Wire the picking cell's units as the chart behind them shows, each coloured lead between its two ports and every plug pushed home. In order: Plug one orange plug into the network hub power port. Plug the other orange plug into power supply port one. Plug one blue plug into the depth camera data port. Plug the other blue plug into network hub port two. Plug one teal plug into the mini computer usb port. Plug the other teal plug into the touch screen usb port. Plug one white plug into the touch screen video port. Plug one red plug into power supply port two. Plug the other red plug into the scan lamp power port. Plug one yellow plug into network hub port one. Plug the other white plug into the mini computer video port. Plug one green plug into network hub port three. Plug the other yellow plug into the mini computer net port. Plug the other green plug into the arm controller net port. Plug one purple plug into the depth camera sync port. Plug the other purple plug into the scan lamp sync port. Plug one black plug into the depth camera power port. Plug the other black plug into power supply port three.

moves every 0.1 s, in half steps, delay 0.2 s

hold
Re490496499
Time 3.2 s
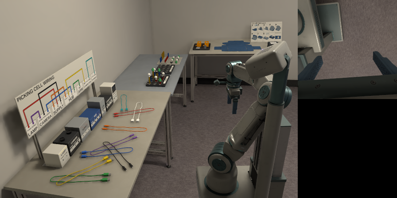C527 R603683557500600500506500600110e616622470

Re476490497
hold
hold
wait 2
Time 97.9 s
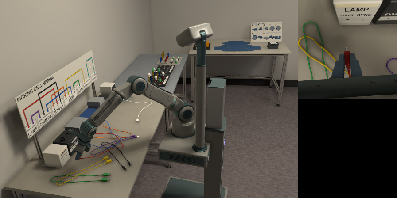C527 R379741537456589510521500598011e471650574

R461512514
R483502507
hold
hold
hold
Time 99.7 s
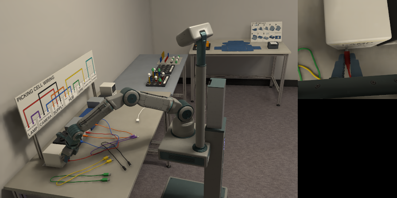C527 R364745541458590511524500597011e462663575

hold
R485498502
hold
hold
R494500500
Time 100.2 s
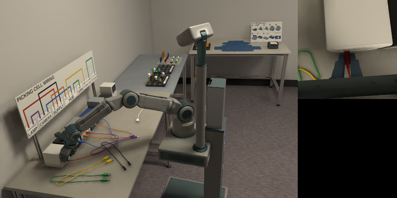C527 R363745542459590511525500597011e461666575

R501500499
hold
hold
R501500501500500500518
hold
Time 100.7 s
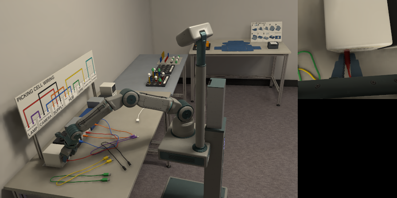C527 R363745542457590511524500597011e461664575

R501500499
R500498497
R503496497
R514476496
R530454497500504500500
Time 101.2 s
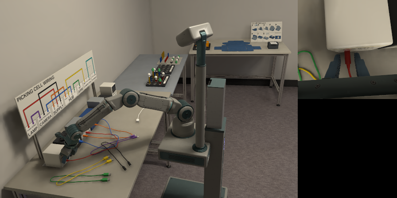C527 R363744541457590511524500597029e462664575

R547446499500526500500
R560452502500548500500
R564466500500562500500
R564476503500570500500
R563486505500572500500e515502468
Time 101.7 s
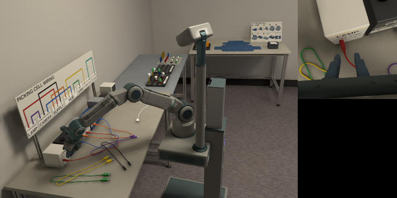C527 R375733541462590522551500586029e470654570

R560492505500572500500
R558494506500572500500
R558494504500572500500
R558494501500572500500
R557494502501572499500
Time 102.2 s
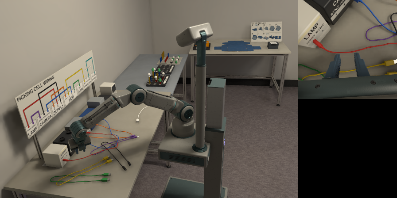C527 R389731542481590540590501543029e473654564

R557496499501572499500
R557496499500572500500
R557498499500572500500
R558502498500570500500
R558514495500570500500
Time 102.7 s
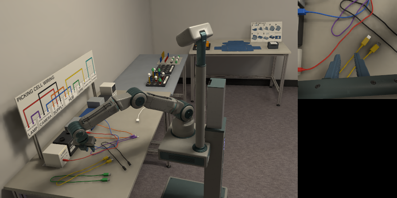C527 R404729542509589544598500478029e473658560

R558524495500570500500
R548538494499568499500
R535548497499562499500
R521550497499544499500e495510493
R510544498500524500500e502514483
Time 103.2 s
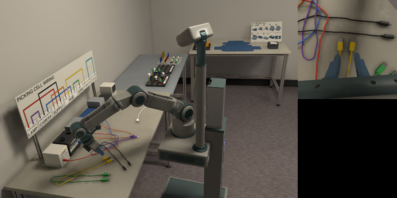C527 R418735541534589530565500424029e474656561

R504526498e502512486
hold
hold
hold
R519520509e513490488
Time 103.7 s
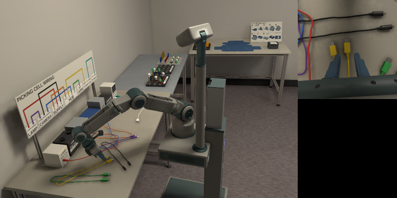C527 R421743541538589524552500415029e473658559

R534540519499500499500e527486476
R532546518e522496472
R516542512e509508481
R506528505
hold
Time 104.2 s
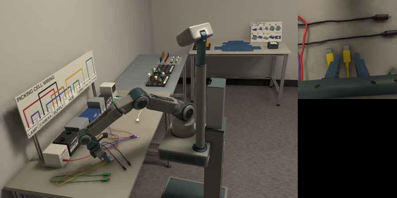C527 R426752544539589523552499415029e477658555

hold
R500500500500500500471
hold
hold
hold
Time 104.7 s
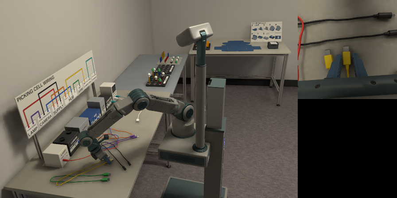C527 R426753544539589523552499415015e477658554

R501496501
R500474503500498500500
R499444504500492500500
R500412516500476500500
R499398537500458500500
R499416577501444501500
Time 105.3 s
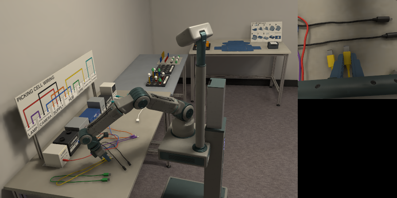C527 R426747545538589524554499416014e479655555

R497448612503436500500
R493478628501430499500
R494494631501428499500
R495500626500426500500
R494502621501426501500
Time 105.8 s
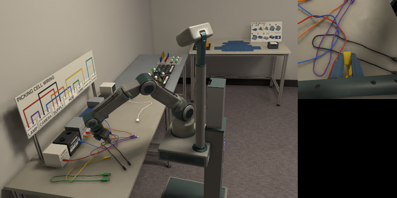C527 R425730566521589540589500454014e489638565

R493502617501426501500
R493502617500426500500
R493502617500426500500
R494502615500426500500
R495502614503426500500
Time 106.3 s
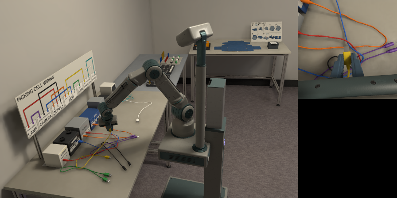C527 R423730601488589543596500526014e501623585

R497502615501428501500
R489506605500436500500
R481510593500444500500
R468518581501448499500
R443534567501448499500e451526579
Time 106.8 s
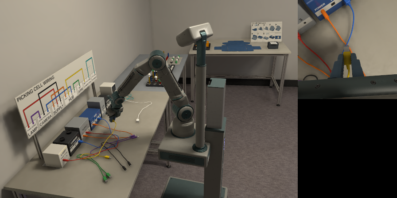C527 R421731630464589528562500578014e505619604

R417548554500450500500e430544585
R405554538500462500500e422554575
R414546528500478500500
R436528515501490501500
R459512507
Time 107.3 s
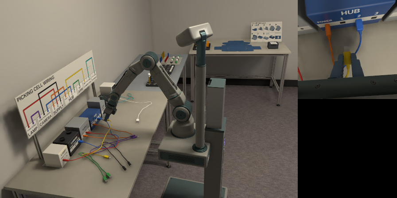C527 R405741644457589513528500596014e492627621

R480502501500498500500
hold
R500500500500500500500
hold
R500500500
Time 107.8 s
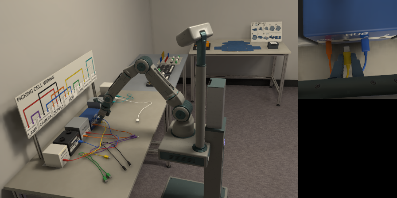C527 R395744646456589511524500597014e485633625

R493500502497500500500
R488500505
R488500505497500500500
R489500503
R490498502
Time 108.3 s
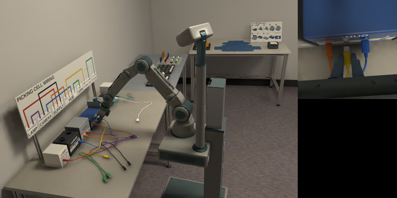C527 R394744647456589510524501597014e484633626

R489498503
R483500504
R479500505
R476500506
R478500507
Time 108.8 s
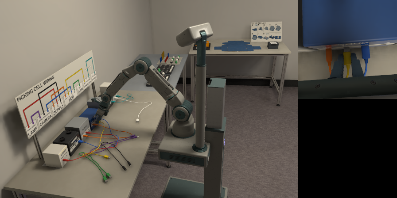C527 R391744647456589509524502597014e482635627

R479500505
hold
hold
R496500502
R503500500
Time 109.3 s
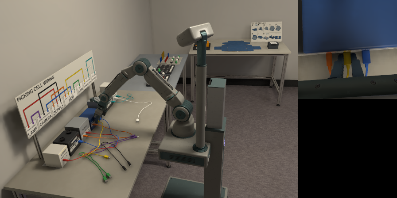C527 R389744648457590509524502597014e481637628

R504500498
hold
hold
R503498500500500500518
hold
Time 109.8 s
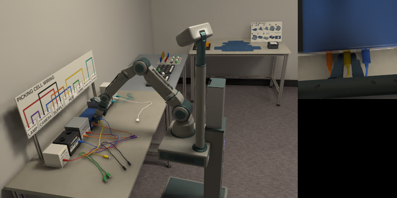C527 R389744648456589509524502597014e481636628

hold
hold
R507488498
R522466496
R548450500500488500500
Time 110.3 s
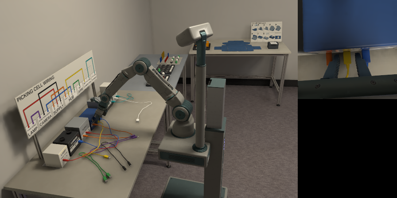C527 R389744648456589509524502597032e482636627

R574446507500468500500
R592456517501450499500e597462559
R597472520500438497500e591474560
R595486517499432499500e582488562
R590492519500428500500
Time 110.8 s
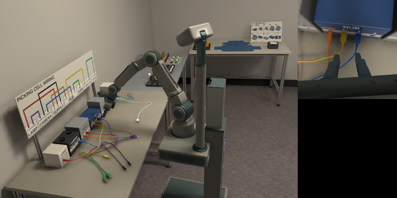C527 R409732650455589496492501600032e503626637

R592494520500426500500
R590494519499426499500
R590494519499426499500
R592492520499426499500
R595494523499426499500
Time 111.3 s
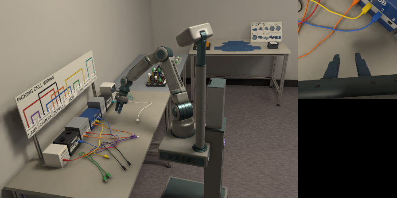C527 R430730654465589472438500578032e518626649

R598500525499426499500
R598516525499428499500
R591542524499432499500
R572560518499444499500
R540562512500464500500
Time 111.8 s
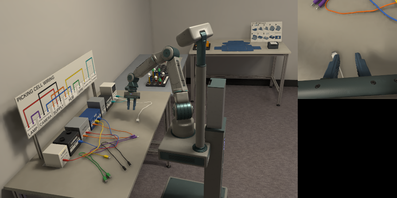C527 R455731660489589456403500524032e529629659

R516546503500484500500
R504524501
hold
R500500500
hold
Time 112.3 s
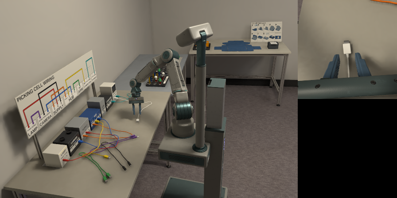C527 R462742662499589454400500502032e529636667

hold
R500518482500496500500
R499538465500494500500
R499546467
R499540483
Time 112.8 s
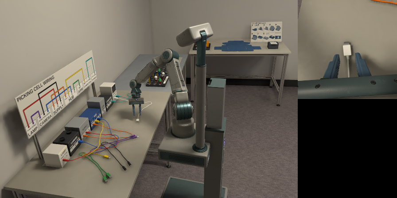C527 R462745660500589455400500500032e528636668

R501526493
hold
hold
R500500500500498500467
hold
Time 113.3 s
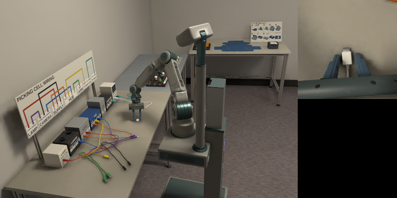C527 R462752656500589455400500499032e525639670

R500500500500500500500
hold
R500496500
R500474500500502500500
R499446501500508500500
R492418512500528500500
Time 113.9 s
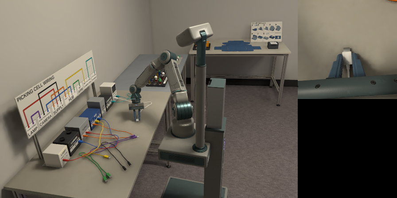C527 R462751656501589455400500499018e526638669

R482406527500548500500
R471422554500562500500
R458450578499566501500
R453478592499568501500
R455494593500570500500
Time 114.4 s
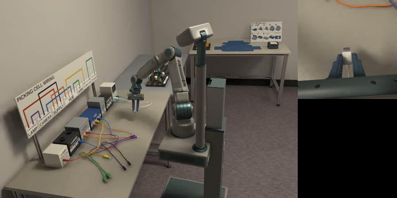C527 R458731664484589458407500536018e532629659

R456500589501570501500
R456502589501570501500
R456504592501570501500
R453506592501570501500
R446512588503570500500
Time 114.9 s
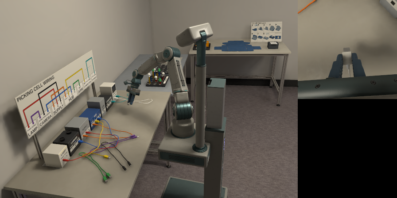C527 R445730689462589475446501584018e529631661

R435520582503570500500
R419536567501568501500
R408548552501564501500
R406552537503546500500
R412544526503526500500
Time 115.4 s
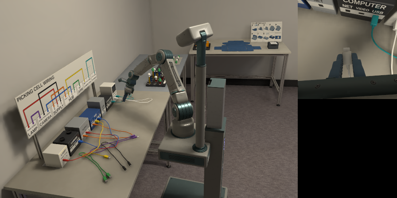C527 R431734708455589499500501600018e516635663

R434528517503512500500
R457514510
R479504503
hold
hold
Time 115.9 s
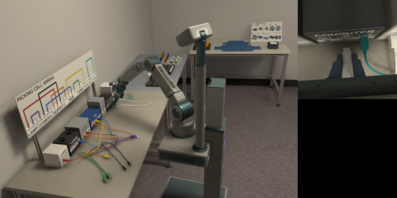C527 R411744715456589511524500597018e496646663

hold
R499500499
R494500500
R487500502
R483500504499500501500
R485498502
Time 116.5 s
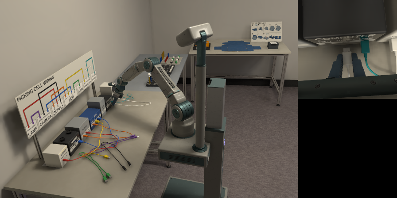C527 R410744715456589511524500597018e495646663

R490498502
R492500500
R487500502
R483500504
R480500504
